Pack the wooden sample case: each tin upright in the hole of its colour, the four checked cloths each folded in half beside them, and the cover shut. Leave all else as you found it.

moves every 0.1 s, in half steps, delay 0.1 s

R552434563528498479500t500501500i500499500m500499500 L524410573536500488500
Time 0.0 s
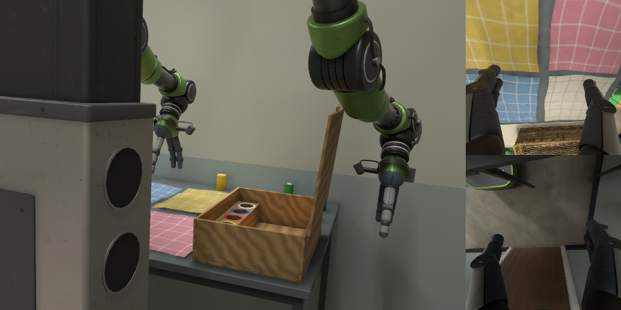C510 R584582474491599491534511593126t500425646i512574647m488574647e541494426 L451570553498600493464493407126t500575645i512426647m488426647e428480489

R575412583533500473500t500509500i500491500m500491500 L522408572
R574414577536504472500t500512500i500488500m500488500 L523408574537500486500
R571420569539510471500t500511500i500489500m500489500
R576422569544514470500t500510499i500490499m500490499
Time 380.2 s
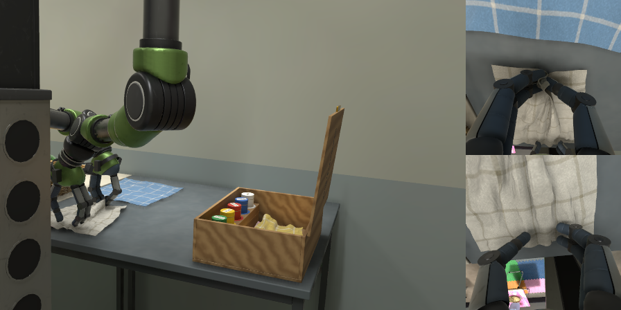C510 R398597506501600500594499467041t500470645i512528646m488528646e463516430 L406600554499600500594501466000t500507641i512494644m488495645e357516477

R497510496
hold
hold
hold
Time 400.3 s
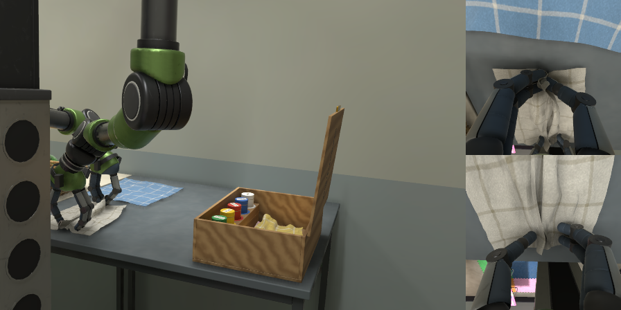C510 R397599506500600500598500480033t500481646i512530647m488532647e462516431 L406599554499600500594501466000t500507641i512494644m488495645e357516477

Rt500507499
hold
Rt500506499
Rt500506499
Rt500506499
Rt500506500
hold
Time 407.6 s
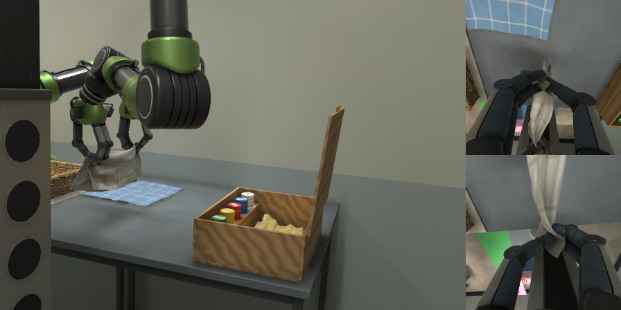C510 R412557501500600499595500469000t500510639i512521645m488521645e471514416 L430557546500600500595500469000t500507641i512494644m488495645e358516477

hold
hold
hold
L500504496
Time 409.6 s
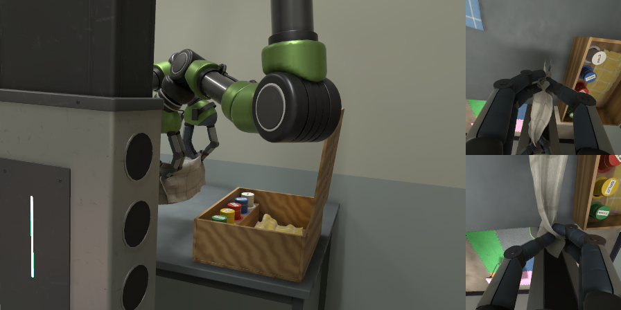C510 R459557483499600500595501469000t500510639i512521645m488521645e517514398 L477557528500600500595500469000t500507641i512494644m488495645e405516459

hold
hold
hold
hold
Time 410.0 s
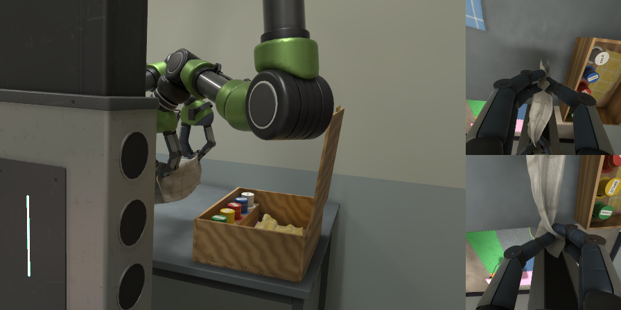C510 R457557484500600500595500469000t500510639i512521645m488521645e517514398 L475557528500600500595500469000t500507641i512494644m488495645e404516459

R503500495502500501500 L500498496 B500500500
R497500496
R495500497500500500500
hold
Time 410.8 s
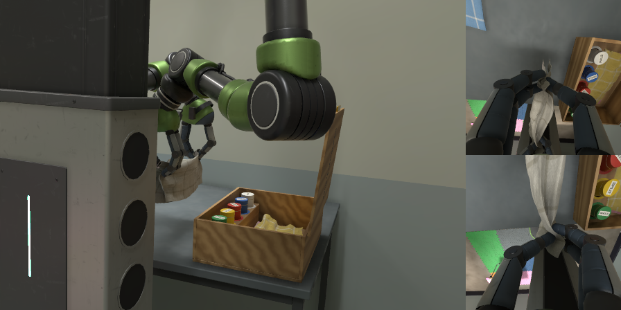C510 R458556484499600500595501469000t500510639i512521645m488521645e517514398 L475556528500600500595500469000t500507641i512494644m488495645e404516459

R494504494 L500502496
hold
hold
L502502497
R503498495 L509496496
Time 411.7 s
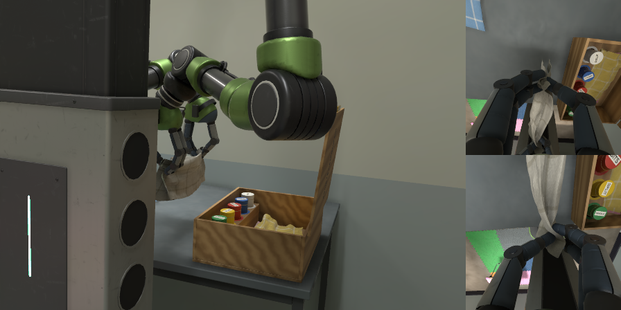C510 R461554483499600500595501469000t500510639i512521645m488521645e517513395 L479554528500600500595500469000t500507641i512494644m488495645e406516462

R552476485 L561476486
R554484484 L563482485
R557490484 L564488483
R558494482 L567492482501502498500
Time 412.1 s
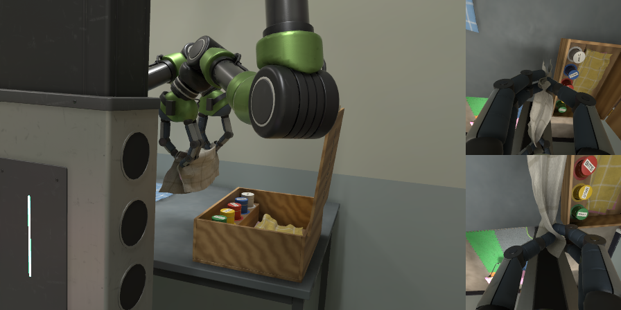C510 R471549482500600500595500468000t500510639i512521645m488521645e515512389 L489549526500600500595500469000t500507641i512494644m488495645e412515466

R558496482501502498500 L565494481
R558498482 L567494482
R559498480 L565496481
R559500480 L566496480
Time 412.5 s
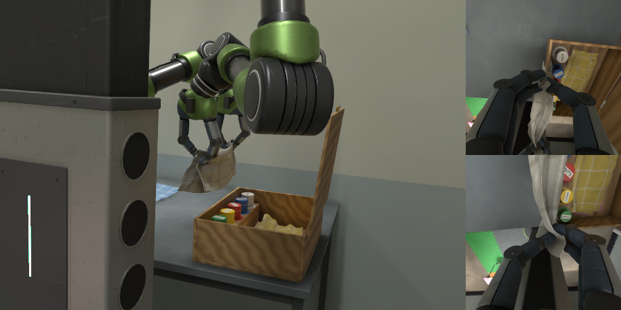C510 R482548479500600500595500468000t500510639i512521645m488521645e511509382 L500548524500600500595500468000t500507641i512494644m488495645e417514469

R559502480 L566498480
R559502480498500495500 L564500479499502497500
R560502478496500491500 L564500479498502492500
R558504477495500488500 L563502478497500489500
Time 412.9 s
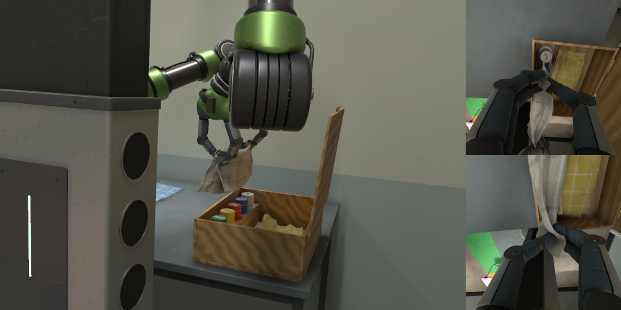C510 R493547477501600500595499468000t500510639i512521645m488521645e504508379 L511547521501600500595499468000t500507641i512494644m488495645e424513471

R558506477496500486500 L563502478496500486500
R557506475496500486500 L562504475496500486500
R557508475494500485500 L562504475496500486500
R557510475495500484500 L560506474494500485500
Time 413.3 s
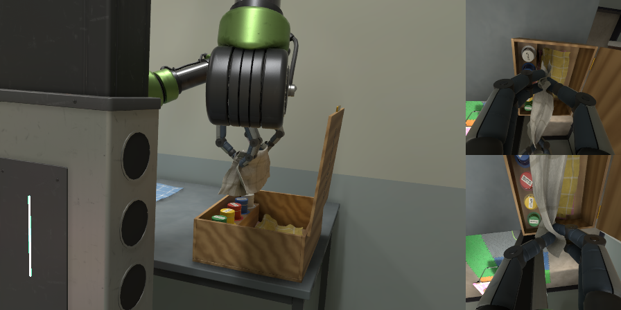C510 R503547473508600498594492468000t500510639i512521645m488521645e498508378 L522547518508600497594492468000t500507641i512494644m488495645e428511472

R557514475495500484500 L560510474495500484500
R557520475495500481500 L559514476495500481500
R555526475493500480500 L557522476494500478500
R554532477490500476500 L555528475492500477500
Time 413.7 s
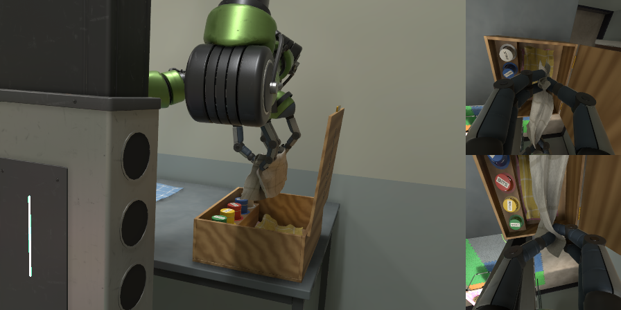C510 R514549470517598495593482468000t500510639i512521645m488521645e493507378 L533549514517598494593482468000t500507641i512494644m488495645e431510473

R551536478491500475500 L552534476493500476500
R548542479490500472500 L549538477492500473500
R544546479492500473500 L546544480492500473500
R540552481493500476500 L540548481492500477500
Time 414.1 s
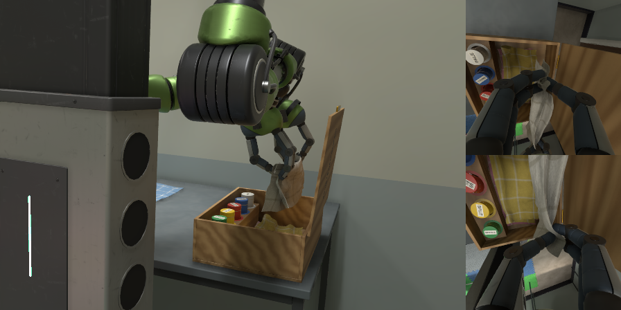C510 R524554466531595489589467469000t500510639i512521645m488521645e492507378 L542554511531595489589467469000t500507641i512494644m488495645e431510473

R535556483496500482500 L534552484495500484500
R529562484497500489500 L527558485497500489500
R524564486498500492500 L518560487498500492500
R517556489 L511554488
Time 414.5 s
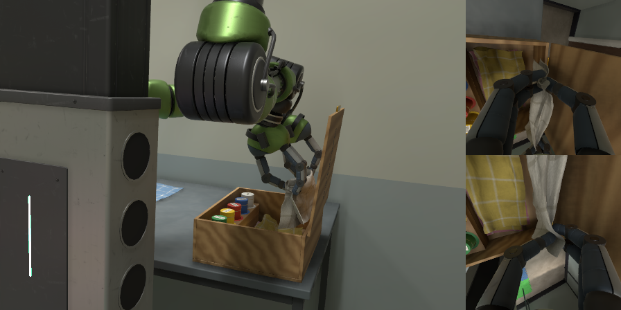C510 R530563464540591487586458470000t500510639i512521645m488521645e491507378 L549563508539591486586458470000t500507641i512495644m488495645e434509473

R511546492500500496500 L508542490
R504530493 L504524493499500497500
hold
hold
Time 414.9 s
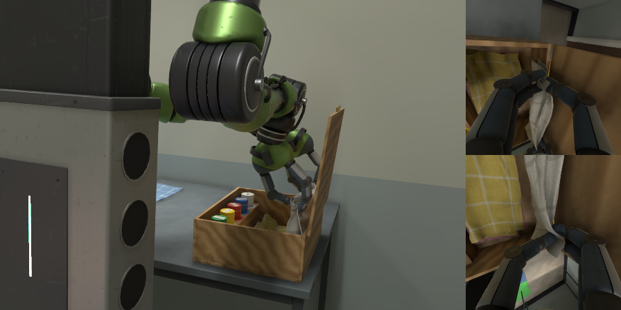C510 R532570463542590486585456471000t500510639i512521645m488521645e490507378 L551570508541590485585456471000t500507641i512495644m488495645e435508474

R497504496
L496500495502500501500
hold
hold
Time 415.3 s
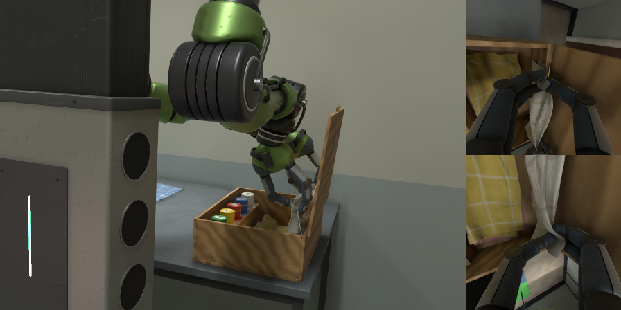C510 R533570463542590486585456471000t500510639i512521645m488521645e490507378 L551570508542590486585456471000t500507641i512495644m488495645e435509474

hold
hold
hold
R497504496 L496498495
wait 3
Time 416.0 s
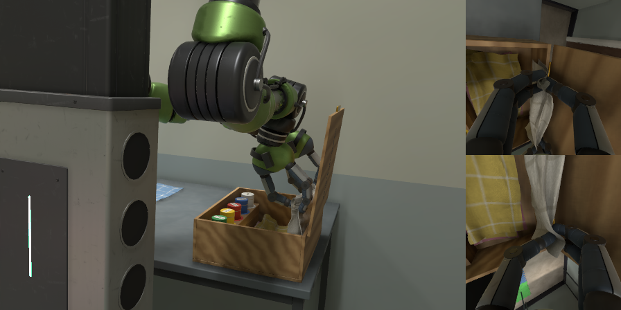C510 R533570463542590486585456471000t500510639i512521645m488521645e490507378 L551570508541590486585456471000t500507641i512495644m488495645e435509474

R497510498 L495506497
R497518498 L494514499
R494528499499500502500 L489522499501500503500
R488534500499500506500 L486528501502500505500
R483536502501500510500 L481532501502502508500
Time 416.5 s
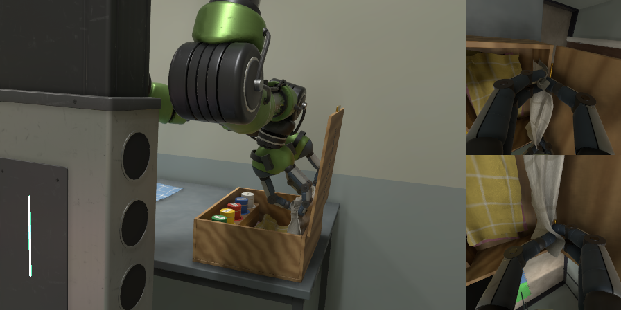C510 R532572463541590486585456471000t500510639i512521645m488521645e490507379 L550572508541590486585457471000t500507641i512495644m488495645e435508474

R480536503505500512500 L477532504505502512500
R478534502506500515500 L475530504506500515500
R477534504506500515500 L473528503506500515500
R476532503506500515500 L473526503506500515500
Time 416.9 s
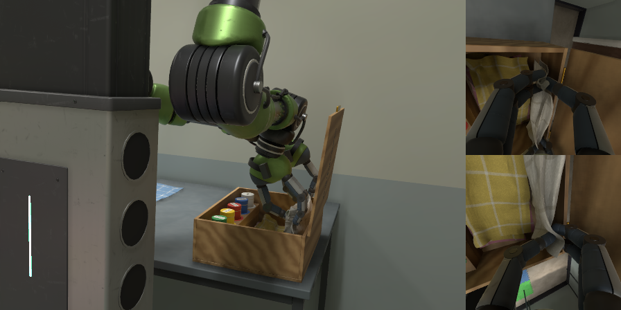C510 R529578465535593488588463470000t500510639i512521645m488521645e490507380 L547578510535593488588463470000t500507641i512495644m488495645e436508475

R475532504506500515500 L473524503507500516500
R474530506506500517500 L472522505506500517500
R472530505506500517500 L472520505506500517500
R472528505506500517500 L471520507506500517500
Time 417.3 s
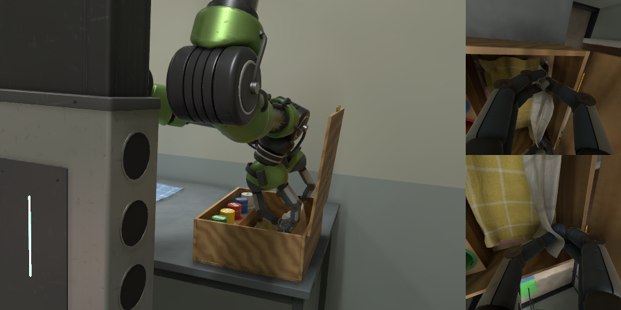C510 R525582466526596491591472469000t500510639i512521645m488521645e489508382 L542582511526596491591472469000t500507641i512494644m488495645e436508475

R472528505507500520500 L473518508506500517500
R472528505507500520500 L473516508508500518500
R472528505507500520500 L473514508508500518500
R472526505507500520500 L475512509510500519500
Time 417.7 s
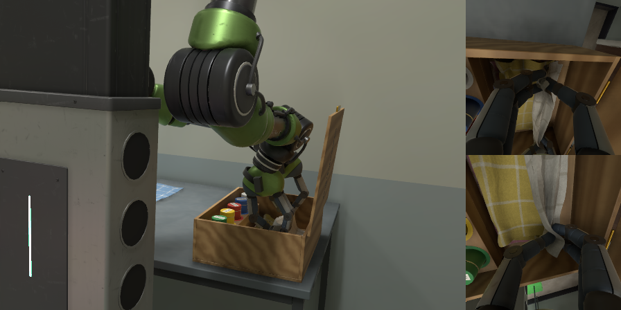C510 R521587467515599494593483468000t500510639i512521645m488521645e488508383 L537587513515599494593484468000t500507641i512494644m488495645e437507475

R472524505507500520500 L476510507510500519500
R477522504508500518500 L480506507507502516500
R480518503506500515500 L485502506508502511500
hold
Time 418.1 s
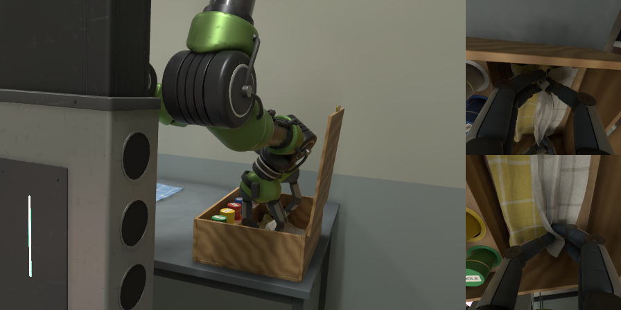C510 R517590469505600498595495468000t500510639i512521645m488521645e487509385 L533590514504600498594496467000t500507641i512494644m488495645e438507476

L499492502503500502500
R497504498501500503500
R497504496
hold
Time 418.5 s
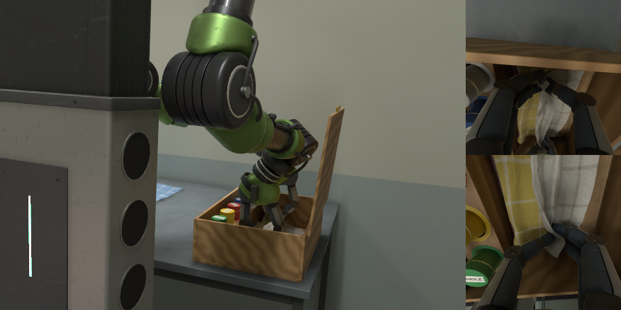C510 R515591469502600499595498468000t500510639i512521645m488521645e487509386 L531591515501600499595499467000t500507641i512494644m488495645e439507476

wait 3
L506484501
R500502496
hold
hold
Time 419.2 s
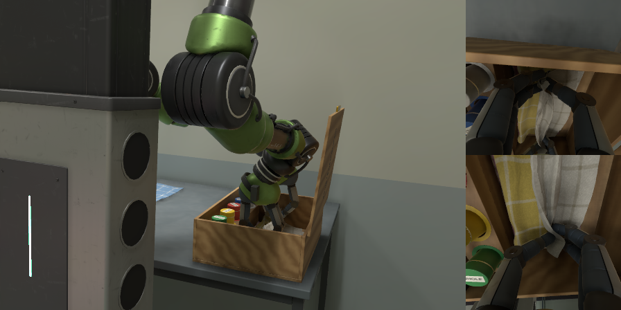C510 R516591469501600499595498468000t500510639i512521645m488521645e487509386 L531591515501600499595499467000t500507641i512494644m488495645e439506476

hold
R497500496 L504484500
R495496497 L501482498
R492490498502500501500 L497478498503500499500
R492484498503500504500 L494474499503500502500
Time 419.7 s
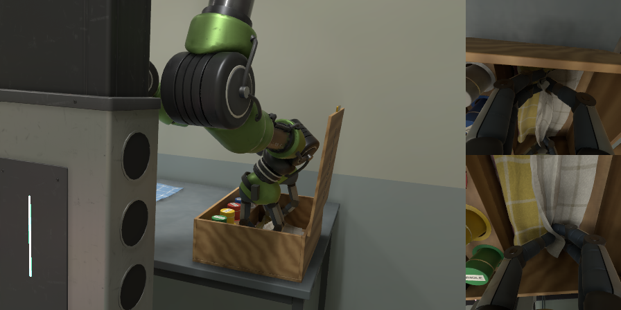C510 R515590469501600499595498468000t500510639i512521645m488521645e487509386 L531590515501600499595499467000t500507641i512494644m488495645e438507475

R489482499 L491474500
R489482499 L491474500502500501500
R489486499501500503500 L491478500502500501500
R492490498 L493482501
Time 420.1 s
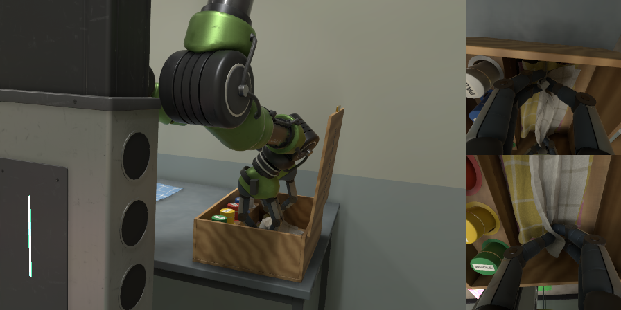C510 R514587470500600500595500468000t500510639i512521645m488521645e487509385 L530587515499600500595501468000t500507641i512494644m488495645e436508475

R495496497
hold
hold
R497502496
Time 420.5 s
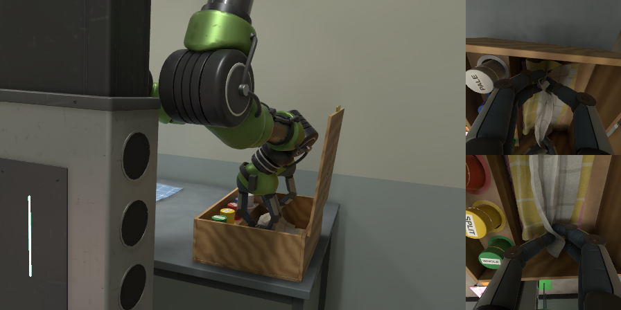C510 R513585470499600500595501468000t500510639i512521645m488521645e487509384 L529585516499600500595501468000t500507641i512494644m488495645e436508474

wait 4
L496500495
hold
hold
hold
Ri500484495m500485495 Lt500485493
Rt500501498i500487497m500488497 Lt500492496i500505497m500509495
Rt500483505i500495500m500495500 Lt500505502i500493501m500495499
Rt500472506i500500501m500501501 Lt500515504i500485503m500485501
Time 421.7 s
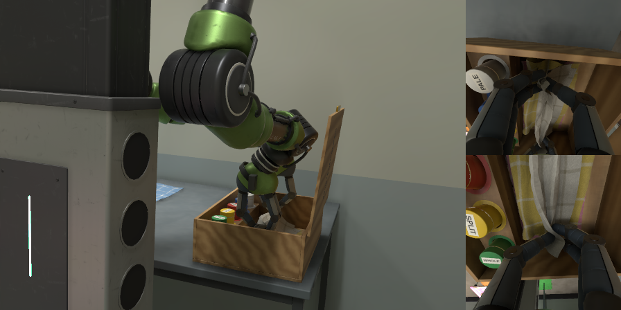C510 R513585470499600500595501468000t500508639i512520646m488519645e487508384 L529585515499600501595501468000t500507641i512494644m488495645e436508474

Rt500473505i500503501 Lt500517504i500484502m500483501
Rt500480502i500504501m500504501 Lt500512503i500489502
Rt500491501 Lt500504501m500494501
Li500499500
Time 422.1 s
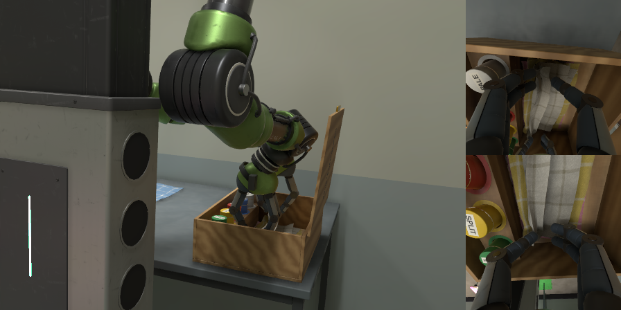C510 R513585470499600500595501468025t500478645i512521646m488521646e487508384 L529585515499600501595501468027t500523645i512479646m488479646e436508474

hold
Rt500501500
Rt500501500
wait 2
R499498497 L496496495501500503500
R497490498502500501500 L493488496
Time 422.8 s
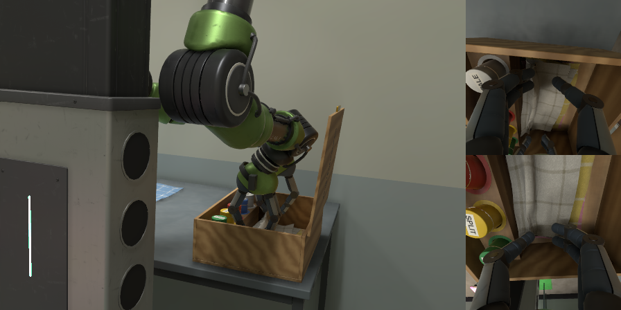C510 R513585470499600500595501468026t500478646i512521646m488521646e487508384 L529585515499600501595501468027t500523646i512478646m488478647e436508474

R494480499 L490478497
R488472500 L485470498
R487466499 L485464498
R487464499499500497500 L487462499498502499500
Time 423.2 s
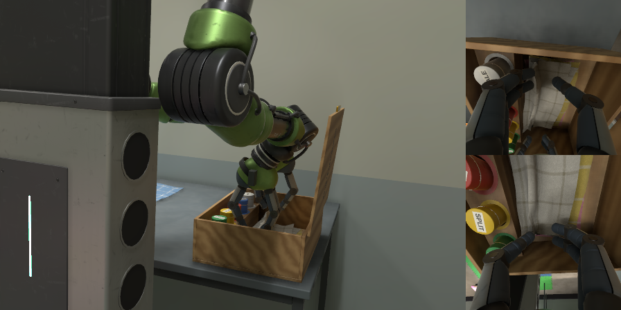C510 R512581471498600501595502468026t500478646i512521646m488521646e487508383 L528581516498600501595502468027t500523646i512478646m488478647e434509473

R487464499 L488462500499502497500
R487464499497500496500 L488462500499500497500
R489464499497500496500 L488462500498500495500
R489464499498500495500 L491460500498500495500
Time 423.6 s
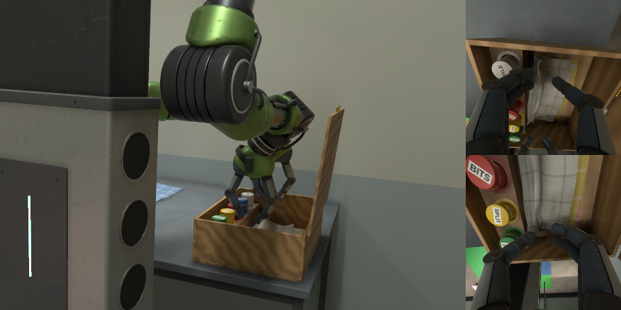C510 R511575471500600500595500468026t500478646i512521646m488521646e488507380 L526575516500600500595500467027t500523646i512478646m488478647e431510473

R489464499498500495500 L489460499498500495500
R489464499498500495500 L489462499498500495500
R489464499498500495500 L489462499498500495500
R489464499498500495500 L491462500498500495500
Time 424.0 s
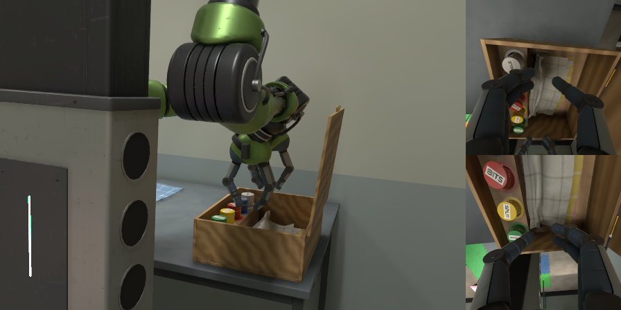C510 R509568471503600499595497468026t500478646i512521646m488521646e490507378 L525568517503600499595497468027t500523646i512478646m488478647e428511472

R489470499498500495500 L494468499497500496500
R492478498 L494476499497500496500
L495486497
hold
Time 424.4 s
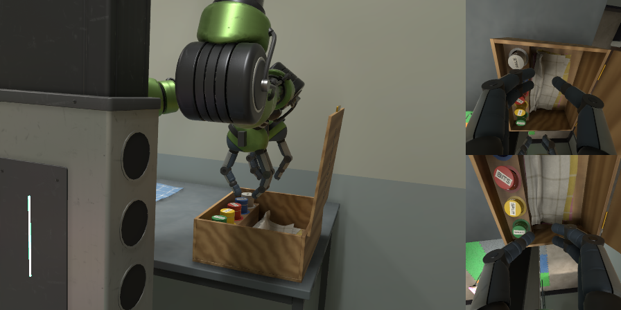C510 R509562472506600498594494468026t500478646i512521646m488521646e492507378 L524563517506600498594493468027t500523646i512478646m488478647e427512472

hold
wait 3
R495504497
L498502495
hold
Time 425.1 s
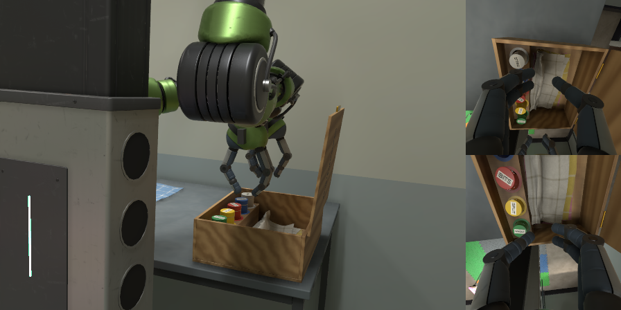C510 R508562472506600498594494468026t500478646i512521646m488521646e493507378 L524562517506600497594493468027t500523646i512478646m488478647e427512472

hold
hold
R490500510t500496500i500505500m500505500 L492498510502500501500t500504500i500496500m500496500
R481494526t500487500i500513500m500513500 L485492526t500513500i500487500m500488500
R471486548501500503500t500480500i500520500m500520500 L476482551503500504500t500520500i500480500m500480500
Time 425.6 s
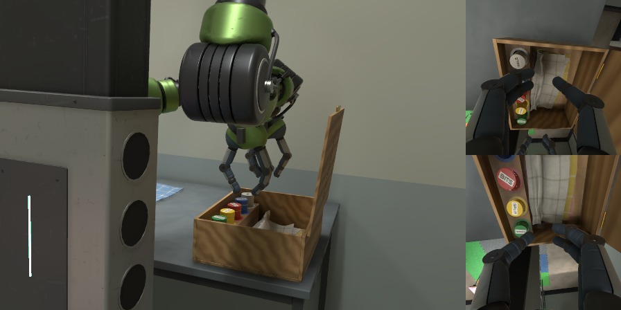C510 R507561474506600498594494468036t500473646i512526647m488526646e494508379 L523561519506600498594494468036t500527646i512474646m488474647e427511472

R462480564t500476500i500524500m500524500 L468476569t500524500i500476500m500476500
R457476574502502505500 L463472580502502505500
R452474579 L460472585502502505500m500490499
R452474579502502505500 L458472584502502505500
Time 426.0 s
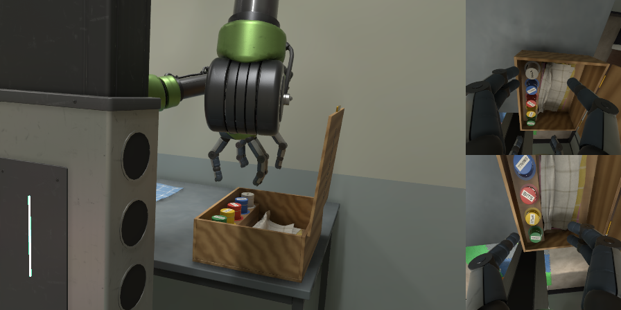C510 R502557486504600498594496467081t500450646i512548647m488548647e501512388 L518557532504600499594496467081t500550646i512452647m488451647e429510477

R452474579503500504500 L456472583502500505500
R452476579504500505500 L456470583504500505500
R449480579503500504500 L457470586
R446482580 L459468587505502503500
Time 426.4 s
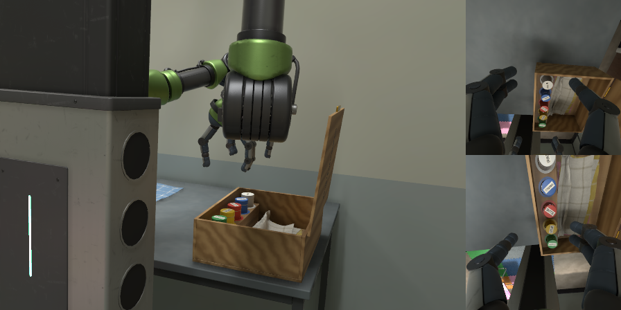C510 R494552499502600500594498467083t500449646i512549647m488549646e505515402 L510553546501600500594499467083t500551646i512451646m488450646e430508484

R445484582 L458466589504502500500
R445486582 L455466589505502498500
R444488581 L454462591506500497500
R443490583500502500500 L454462591507500495500
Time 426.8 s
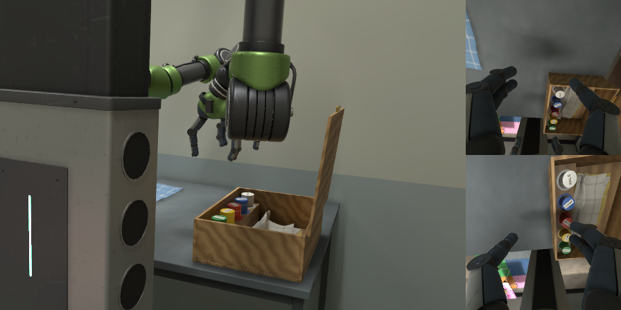C510 R486550514501600499594499467083t500449646i512549647m488549646e505516418 L502550561499600499594501466084t500551646i512451646m488450646e430505492

R441490582 L455456594510500494500
R441490582 L457452595512502495500
R444492581 L457446598
R444492581 L460442601515502494500
